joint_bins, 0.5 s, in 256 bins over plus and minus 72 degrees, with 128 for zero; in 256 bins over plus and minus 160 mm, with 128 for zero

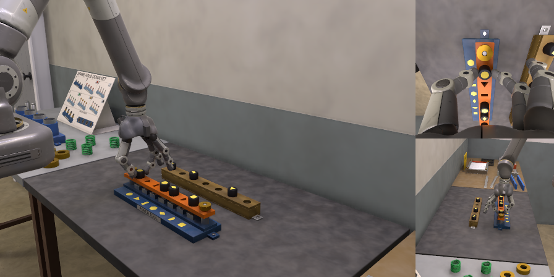R joints -19 32 -12 128 12 24 -10, 469 53 941, 0 -1 -100, 100 -8 0, 24, tips 0 -25 175, 30 95 176, 0 23 178, -30 94 176. Torso joints 879. Camera -182 -915 1382, 67 69 -29, 71 -70 0

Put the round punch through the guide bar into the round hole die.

128 128 128 128 128 128 128 56 128 122 129 128 134 125 128 136 129 128 134 125 128
